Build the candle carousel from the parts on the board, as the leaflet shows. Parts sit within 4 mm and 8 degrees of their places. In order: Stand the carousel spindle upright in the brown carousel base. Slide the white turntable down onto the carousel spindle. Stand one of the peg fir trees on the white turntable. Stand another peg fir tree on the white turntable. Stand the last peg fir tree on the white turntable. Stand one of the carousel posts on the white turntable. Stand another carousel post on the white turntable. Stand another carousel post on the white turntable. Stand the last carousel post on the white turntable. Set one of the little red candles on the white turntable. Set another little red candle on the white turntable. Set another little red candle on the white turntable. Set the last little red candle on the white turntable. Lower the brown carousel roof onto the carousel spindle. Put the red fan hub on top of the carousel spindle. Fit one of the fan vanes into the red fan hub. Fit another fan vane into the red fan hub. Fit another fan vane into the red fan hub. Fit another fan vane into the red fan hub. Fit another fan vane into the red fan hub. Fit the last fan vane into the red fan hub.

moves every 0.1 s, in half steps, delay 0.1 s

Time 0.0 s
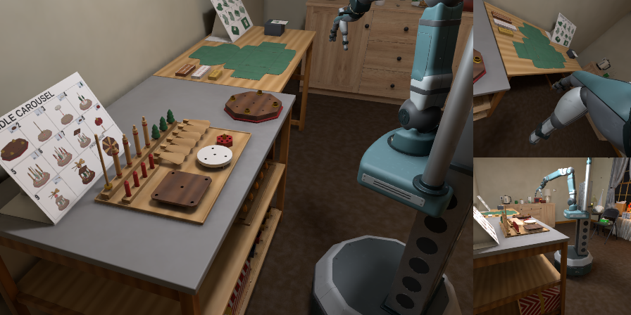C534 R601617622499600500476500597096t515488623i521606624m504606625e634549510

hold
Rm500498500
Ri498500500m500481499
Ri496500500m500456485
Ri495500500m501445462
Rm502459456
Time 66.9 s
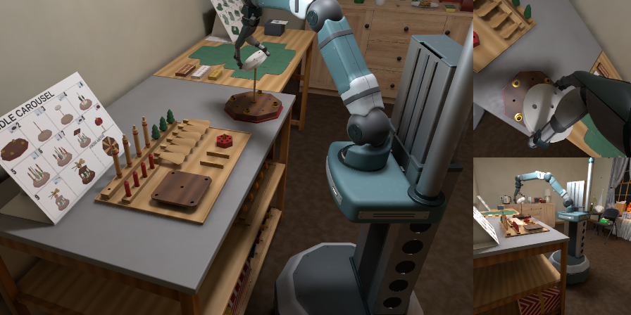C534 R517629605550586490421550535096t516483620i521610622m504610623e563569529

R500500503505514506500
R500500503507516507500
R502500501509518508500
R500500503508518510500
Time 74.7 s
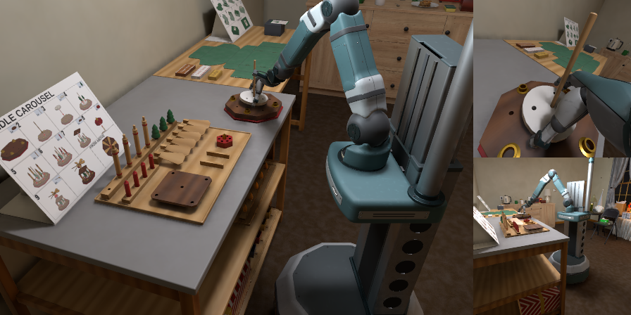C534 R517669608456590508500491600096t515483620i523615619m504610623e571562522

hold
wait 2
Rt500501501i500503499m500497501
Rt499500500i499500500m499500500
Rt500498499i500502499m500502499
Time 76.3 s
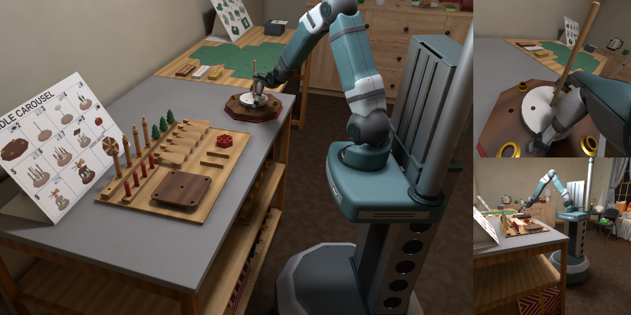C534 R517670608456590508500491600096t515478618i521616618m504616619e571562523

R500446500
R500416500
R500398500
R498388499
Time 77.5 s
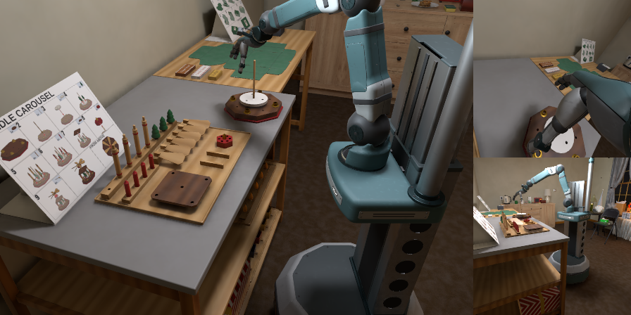C534 R498629593463593497478495597096t515478618i521616618m504617619e578552502

R427538447497478493500
R450544463498486496500
R473544479500492497500
R490526490
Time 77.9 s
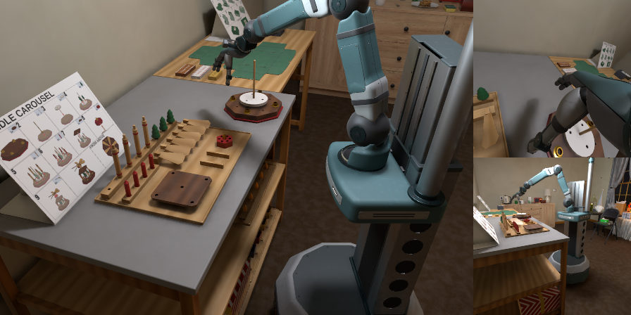C534 R486637583469594490465498594096t515478618i521616618m504617619e572554504

hold
R498500499
R498500499
hold
hold
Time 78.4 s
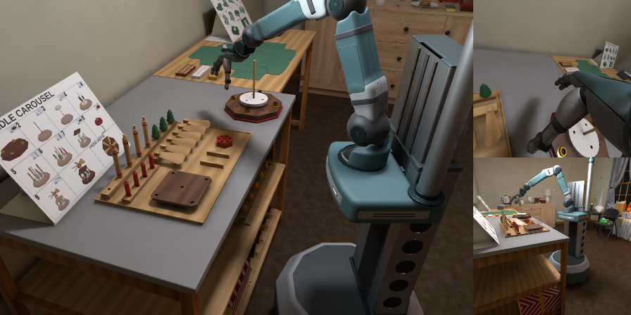C534 R485640583469595490464498593096t515478618i521616618m504617619e570555505

Ri499500501m501499500
Rt501502501i498498502m500484502
Rt500506503i496493504m500448491
Rt500510505i495491505m501434467
Rt500509505i496492504m502451458
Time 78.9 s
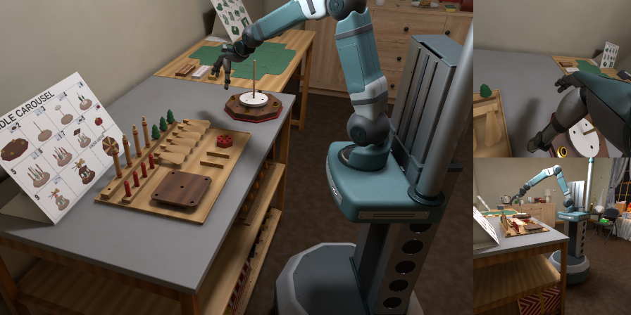C534 R485640583469595490464498593096t515480619i519614620m503594620e570555505

Rm502479469
Rt500502501
Rm501498493
hold
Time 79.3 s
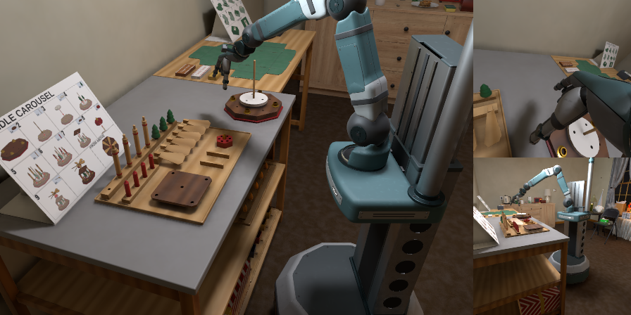C534 R485640583469595490464498593072t515488623i515606624m506545579e570555505

R492496494500498500500t500516502i500489502
R477486484500496500500t500511502
R457488467500490500500t500513501i500486501
R438498452500486500500t500509500i500489500
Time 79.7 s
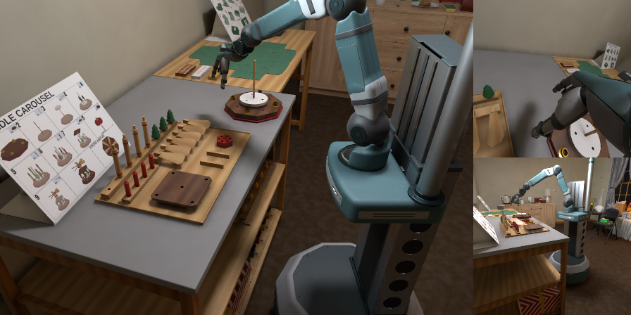C534 R483639582469595490463498593060t515496625i515599625m506544575e570555504

R424510442500482500500t500508499i500490499
R415514436500480500500t500508499i500490499
R414516435500482500500t500509500i500488500
R414518435500482500500t500511500i500494500
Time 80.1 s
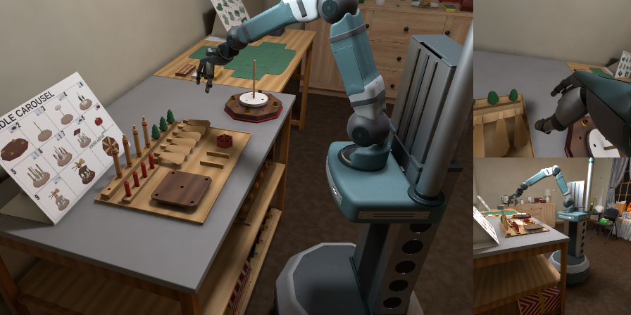C534 R470639571471595486452498588042t515508625i515584625m506544575e564557504

R412518434500482500500t500509500i500495500
R413516432499482502500t500499500
R415518433499484502500t500502499i500492499m500500498
R420520437499484502500t500500499i500499500m500500499
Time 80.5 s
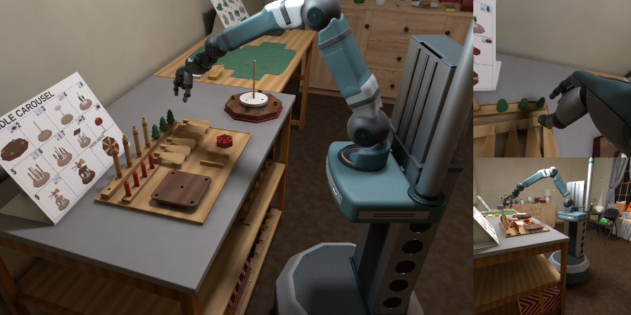C534 R449643556474595482439498579026t515518625i515575625m506544575e554561504

R425528443500486500500t500506499i500497500m500500499
R433538449502488501500t500501500i500501500m500500501
R450542460500490503500t500504500i500496500m500500499
R469542474t500500501i500502501m500500501
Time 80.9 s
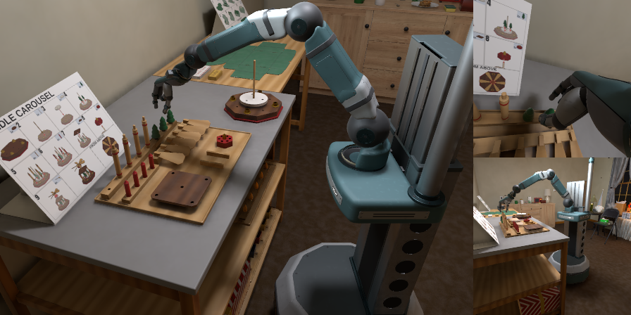C534 R433650543476595479431498572022t515521624i515572625m506544573e543568503

R486530488
R496514495
R500502497500500500500
R500500500
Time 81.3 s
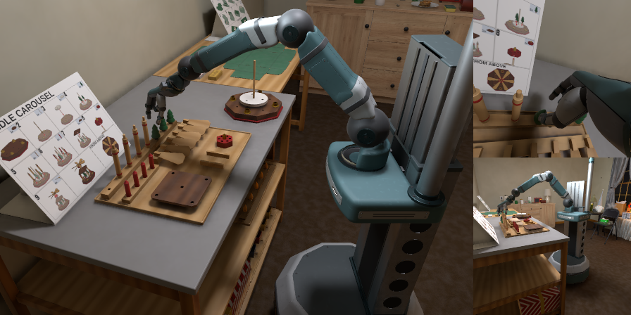C534 R429656540476594478429498571023t515521625i516573626m506544574e539571504

hold
R500510500t500506500i500493500
R500528500
R500542500t500506500i500493500
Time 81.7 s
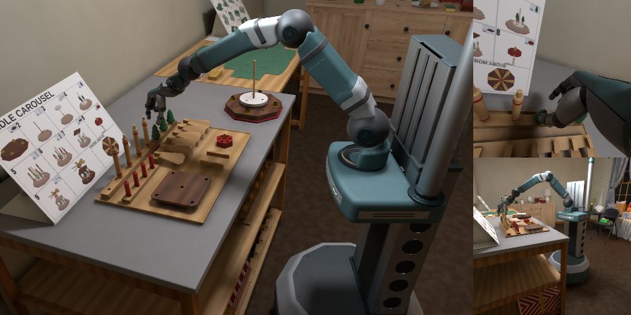C534 R429656540476594478429498571023t515521625i516573626m506544574e538572504

R500544500t500505500i500493500
R500532500t500505500i500493500
Rt500505500i500493500
Rt500505500i501492500
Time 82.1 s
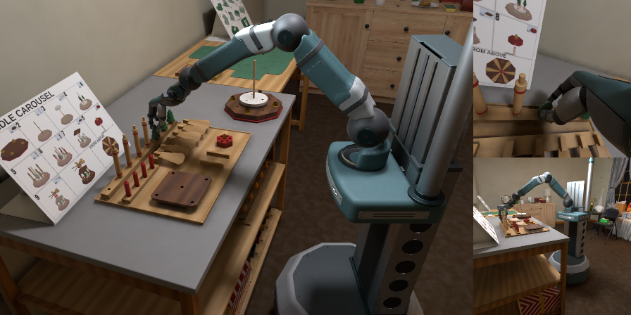C534 R429665540476595478429498571009t515529625i516563626m507544574e536574505

Rt500503499i501494498
Rt500507497i501491496m500500497
R500502500t501512496i502489495
Rm500500497
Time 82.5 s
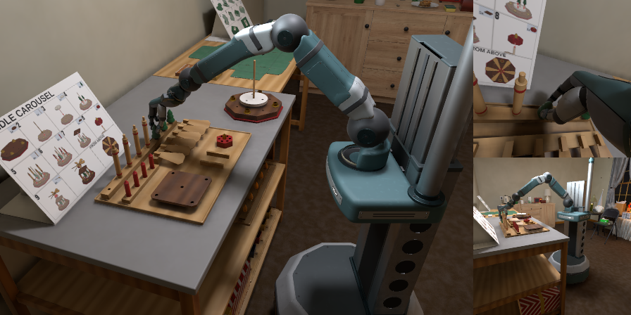C534 R429666540476594478429498571008t515529625i516560626m507544574e536574505

Rt501512497m500500497
Rm500500497
R500490500m500500497
R500470500
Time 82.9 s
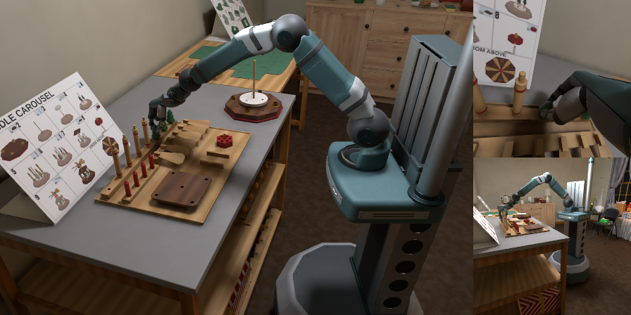C534 R429666540476594478429498571007t515530624i516559625m507544570e536575505

R512452501i501489497m500500497
R529444503500502500500
R553452508500504500500
R578466510500506500500m500500497
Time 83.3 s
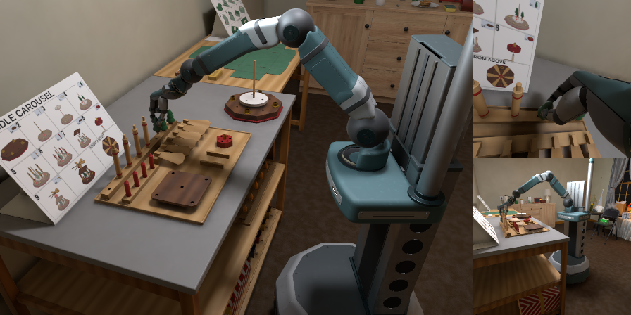C534 R430658540476595478429498571007t515530624i516559626m507544567e540570503

R594480512500508500500
R605490514498510499500
R608496517500512497500t502513497i502488496m500501499
R610500521500512497500
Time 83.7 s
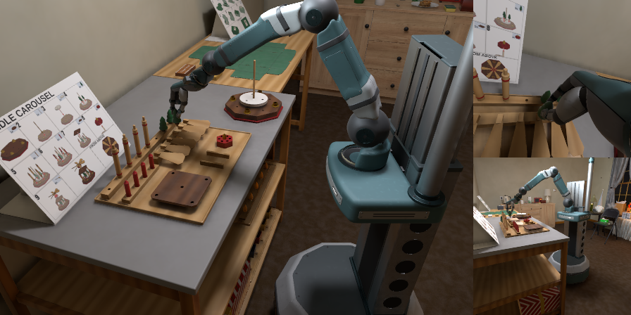C534 R451652543474594480434498575007t515530624i516559626m507544564e555560500

R612500524500514497500
R610500531498516499500
R607500538500520500500
R606500544500520500500
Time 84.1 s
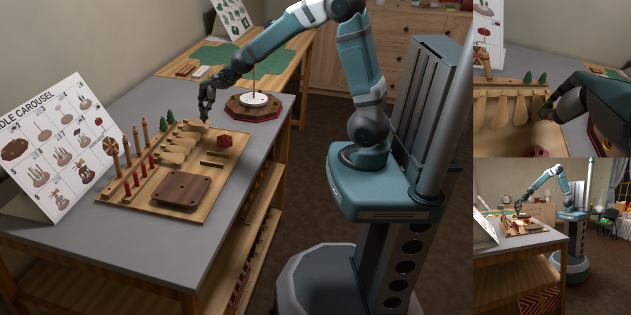C534 R474651548472594483443498582007t516530625i516559626m507545563e569553496

R603500552500522497500
R599500561500524497500
R595500571501526498500
R590498577501526498500
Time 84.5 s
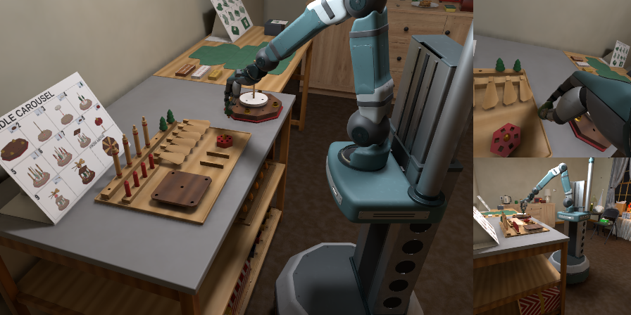C534 R496651558470594487457498590007t516530625i516559626m507545563e580550493

R583498584501526498500
R575500591500526500500
R570500600500526500500
R563500602501524498500
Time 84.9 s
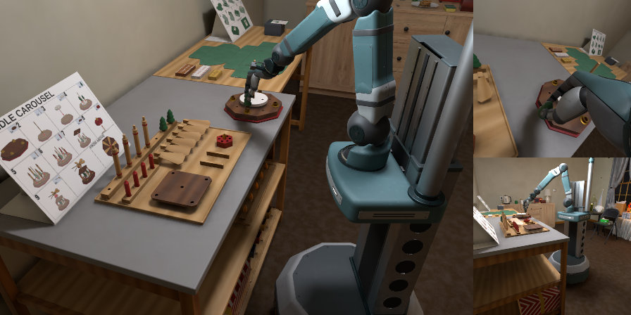C534 R512651575468594494475498597007t516530625i516559626m507545563e583550495

R556502605501522498500
R548504602501520498500
R540510586500516500500
R530520562500510500500
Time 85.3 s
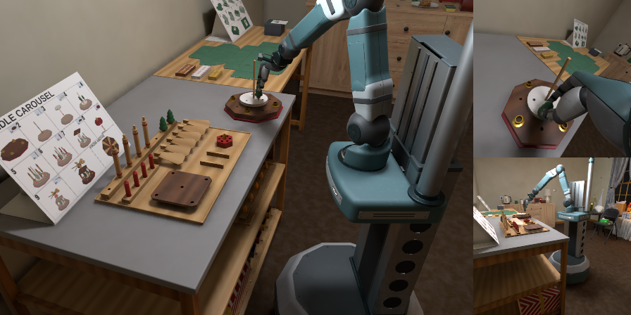C534 R523651596467595499491498600007t516530625i516559626m507545563e580552505

R520520538501506498500
Rt501510497i502490497
Rt500507498i501494498
Rt500506498i500495498m500500501
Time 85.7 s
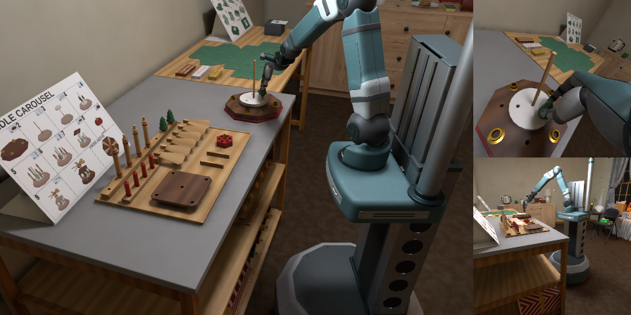C534 R527655605468595500496499600007t516530625i516559626m507545563e579555511

Rm500499502
hold
hold
R499502502503498500500
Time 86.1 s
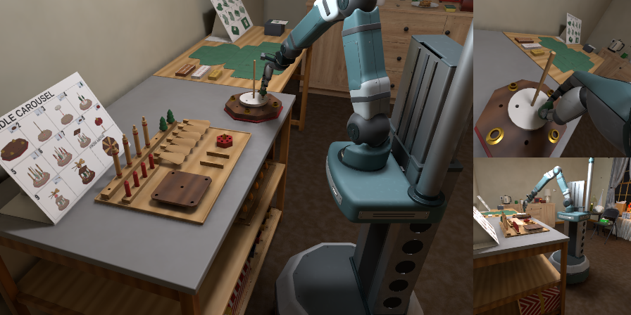C534 R527655605468595500496498600007t515530624i515560626m507544565e579555511

R498506503504498501500
R496508502
R497510500
R500512500
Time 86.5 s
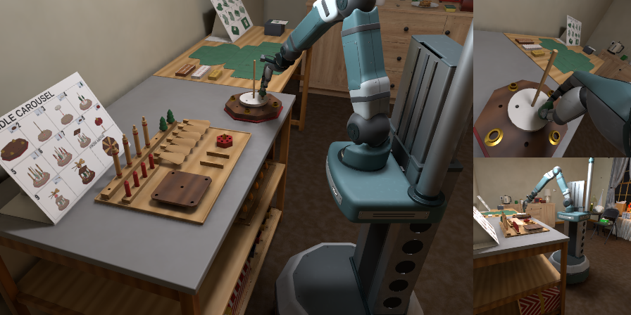C534 R527656605468595502495496600007t515530624i515560626m507544565e579555512

R501512498
R501512498
R500512500
R500508500
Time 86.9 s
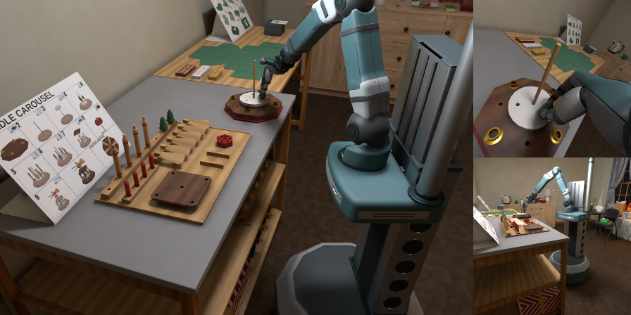C534 R527658605468595502495497600007t515530624i515560626m507544565e578556513

R500504500
hold
hold
hold
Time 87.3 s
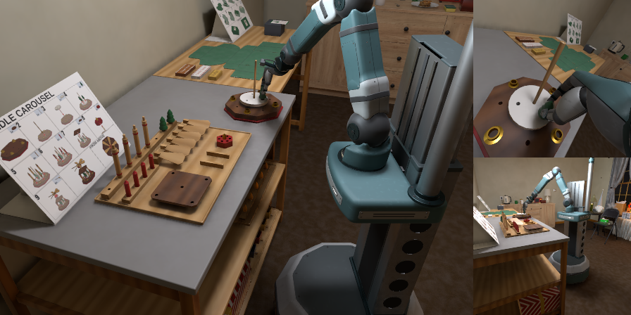C534 R527659605468595502495496600007t515530624i515560626m507544565e578556514

R496498492500498500500
R490498486500496500500
R489500485500496500500
R488500486500496500500
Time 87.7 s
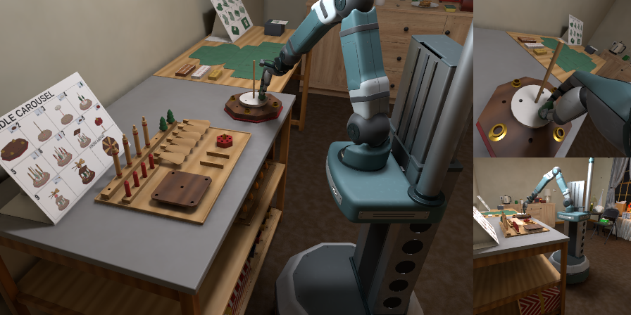C534 R526659604468595502494496600007t515530624i515560626m507544565e578556513

R491500492
hold
hold
Rt501505499m500500501
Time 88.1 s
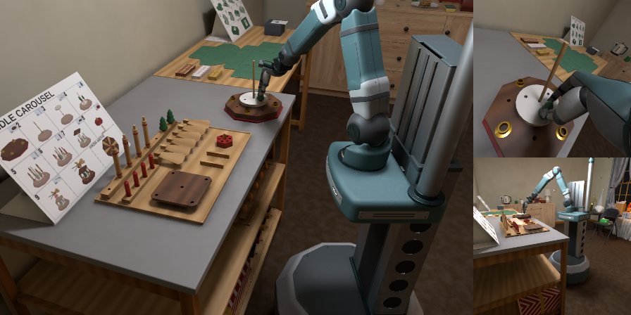C534 R525659602468595501492496600007t515530624i515560626m507544565e577555512

R500498500t500502499i500497499
R500496500t500499500i500501500m500500499
R500496500t500498500i500503500m500500499
R500494500t500496500i500505500
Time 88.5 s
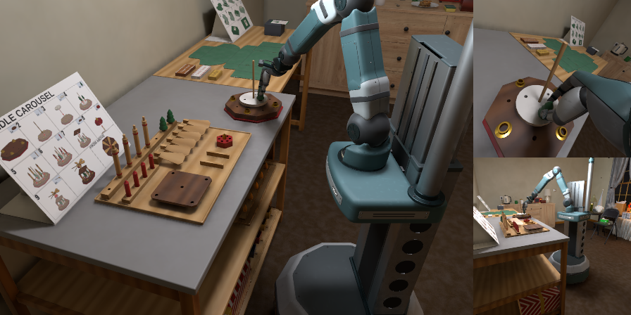C534 R525659602468595501492496600009t515529624i515561626m507544565e578555512

R500490500t500489500i500513500m500500502
R500474500t500492500i500511500
R500452500t500496500m499499507
R500430500i500502500m499500506
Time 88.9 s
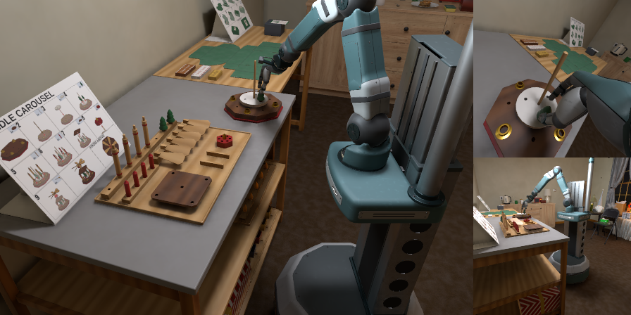C534 R524655602468595501493496600023t515520624i515573626m507544567e578555510

R500412500m500500506
R498400499
R498392496500498500500m500500502
R496390492501496498500
